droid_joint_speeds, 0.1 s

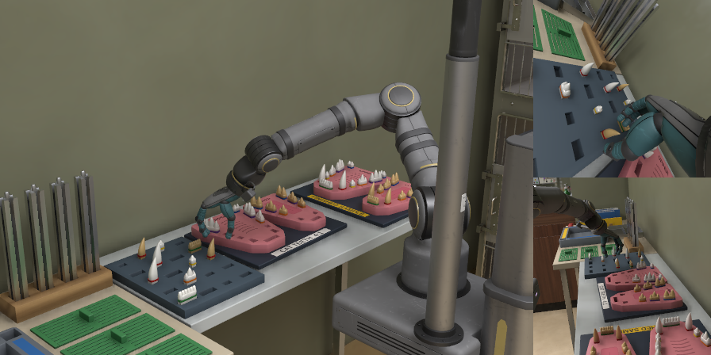R joints 38 52 84 112 -86 46 54, 475 226 888, -1 -1 -100, 88 48 -1, 40, tips 13 13 104, 17 65 106, 4 65 105. Torso joints 475. Base. Camera -744 1271 1605, 67 -66 -34, -70 -71 0

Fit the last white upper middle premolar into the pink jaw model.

[-1.23, 0.00, -0.45, -0.53, -0.03, 0.82, 1.16, 0.50, 0.000, 0.000, 0.000, 0.000, 0.000, 0.000, 0.000, 0.000, 0.000, 0.008, 0.000, 0.000, 0.00]
